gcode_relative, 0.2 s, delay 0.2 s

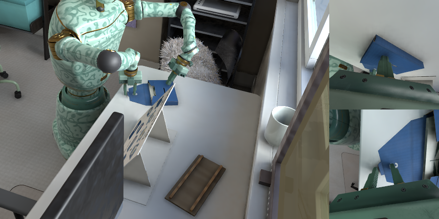R 367 -48 14, -1 0 -100, 79 62 -1, 35. L 499 117 38, -25 -44 -86, 86 -51 1, 0. Base. Camera 1115 -1160 1065, -33 68 -65, 86 50 9

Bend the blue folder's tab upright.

T1 G91 G1 X4.0 Y4.0 Z0.8 A-1.7 B2.3 C-0.2 S34.7
